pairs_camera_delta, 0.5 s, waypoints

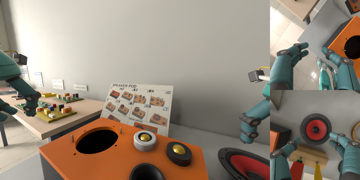R 293 100 192, 7 93 35, 100 -5 -9, 76, tips 0 -47 145, 12 46 146, -12 46 147. L -297 54 228, -4 90 44, 99 -2 13, 35, tips 0 27 146, 12 -25 147, -12 -25 147. Base. Camera 294, 0 -99 -15

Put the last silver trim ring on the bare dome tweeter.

R: position x=+120 y=+23 z=-17 rotation rx=+3.9 ry=+10.8 rz=+0.6 grip=+1 thumb thumb_x=+0 thumb_y=+1 thumb_z=+1 index index_x=+0 index_y=+0 index_z=+0 middle middle_x=+0 middle_y=+1 middle_z=+0 | L: position x=+0 y=+1 z=+0 rotation rx=-0.1 ry=+0.0 rz=+0.1 grip=+1 thumb thumb_x=+0 thumb_y=+0 thumb_z=+0 index index_x=+0 index_y=-1 index_z=+0 middle middle_x=+0 middle_y=-1 middle_z=+0 | base forward=+0 left=+0 turn_left=+0.0
